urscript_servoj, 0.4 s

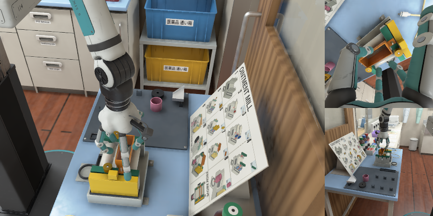R joints 35 52 102 2 26 144, 485 -292 157, 1 1 -100, -100 1 -1, 54, tips 0 -35 146, 112 -36 130, 21 28 146, -20 28 146, -112 -36 130. Torso joints 929. Base. Camera 617 -831 776, -4 75 -66, 100 8 4
servoj([0.6114, 0.9062, 1.7819, 0.0404, 0.4512, 2.5062])
rq_move(168)
set_thumb([0.000, -0.035, 0.146])
set_index([0.112, -0.036, 0.130])
set_middle([0.021, 0.028, 0.146])
set_ring([-0.020, 0.028, 0.146])
set_little([-0.112, -0.036, 0.130])
set_torso([0.929])
set_base([0.000, 0.000, 0.0000])

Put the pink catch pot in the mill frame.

servoj([0.6000, 0.8972, 1.7901, 0.0393, 0.4534, 2.5100])
rq_move(169)
set_ring([-0.020, 0.027, 0.146])
